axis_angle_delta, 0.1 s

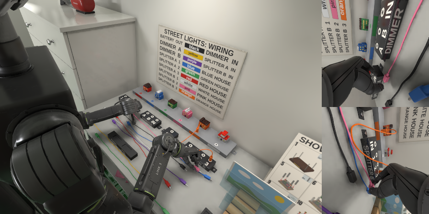R 499 -183 40, 13 -65 -75, 98 20 0, 1, tips 12 29 105, 13 48 106, 6 37 54, -8 34 48, -18 34 44. L 452 297 37, -10 66 -75, -99 -16 0, 14, tips 13 -20 105, 12 -58 105, 6 -37 62, -8 -34 56, -18 -33 50. Base. Camera 101 -437 701, 48 63 -62, 82 -57 5

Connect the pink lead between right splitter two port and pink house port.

right position: -0.2 -1.0 0.0; rotation: -0.98 -0.13 -0.18 0.3; gripper: 0.0; thumb: 0.2 1.2 -0.4; index: 0.2 -1.3 -0.5; middle: 0.0 0.0 -0.1; ring: 0.0 0.0 -0.1; little: 0.0 0.0 0.0
left position: 0.0 0.0 0.0; thumb: 0.1 0.0 0.0; index: 0.0 0.0 0.0; middle: 0.0 0.0 0.0; ring: 0.0 0.0 0.0; little: 0.0 0.0 0.0
base: 0.0 0.0 0.0
